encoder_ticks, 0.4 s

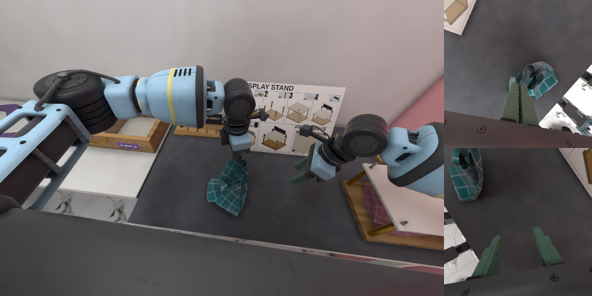R joints 91 55 -81 118 84 -72 -9, 434 -185 956, 8 32 -95, 94 -34 -3, 48. L joints 108 16 -95 93 90 -83 8, 460 12 978, 0 -4 -100, -94 -35 2, 2. Torso joints 473. Base. Head 8 50. Camera 144 11 1389, 64 9 -77, 14 -99 0
3081,2674,1129,3386,3003,1231,1950,48,3271,2225,970,3110,3077,1100,2143,2,473,0,0,2048,2139,2616

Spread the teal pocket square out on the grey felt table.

3042,2708,1164,3395,3051,1341,1868,48,3351,2283,1044,3165,3162,1042,2144,0,474,0,0,2048,2138,2615
